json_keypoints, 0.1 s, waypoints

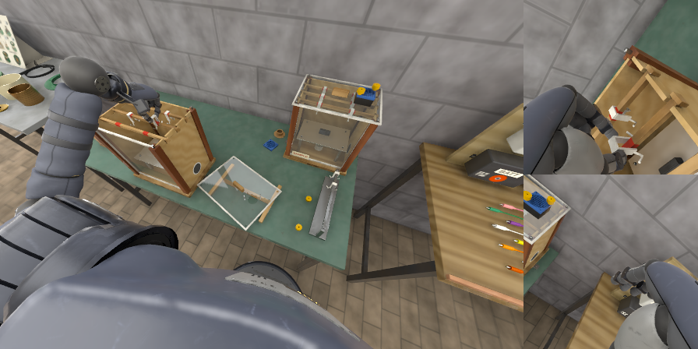R 496 -355 1274, 0 0 -100, 100 0 0, 96, tips 15 -12 123, 21 106 124, 4 106 125, -13 107 122, -28 104 102. L 436 533 1043, 3 32 -95, -100 4 -1, 5, tips 15 -33 125, 15 -61 125, 7 -45 63, -10 -43 56, -22 -42 51. Base. Head 21 56. Camera 116 25 1418, 52 20 -83, 36 -93 0
{"right": {"points": [496.5, -355.4, 1393.8, 438.4, -355.3, 1273.9, 554.4, -355.3, 1273.8], "thumb": [15.0, -12.1, 123.1], "index": [21.1, 105.7, 124.2], "middle": [4.0, 106.3, 125.3], "ring": [-12.5, 106.7, 121.6], "little": [-28.1, 104.4, 102.2]}, "left": {"points": [432.8, 494.7, 1156.5, 423.4, 533.5, 1042.6, 448.4, 532.4, 1042.9], "thumb": [14.8, -33.1, 124.7], "index": [15.5, -60.9, 125.2], "middle": [6.9, -45.4, 62.7], "ring": [-9.9, -42.9, 56.0], "little": [-21.9, -41.7, 50.5]}, "base": [0.0, 0.0, 0.000], "head": [0.365, 0.985]}

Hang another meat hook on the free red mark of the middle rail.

{"right": {"points": [496.7, -356.1, 1393.4, 438.7, -356.0, 1273.5, 554.7, -356.0, 1273.4], "thumb": [14.9, -12.0, 123.1]}, "left": {"points": [432.9, 494.7, 1151.3, 426.0, 533.5, 1037.5, 446.0, 532.6, 1037.8], "thumb": [15.6, -45.2, 121.4], "index": [17.1, -49.3, 121.5], "middle": [6.8, -44.7, 63.5], "ring": [-10.0, -43.1, 56.0], "little": [-21.2, -40.8, 51.2]}, "head": [0.363, 0.984]}
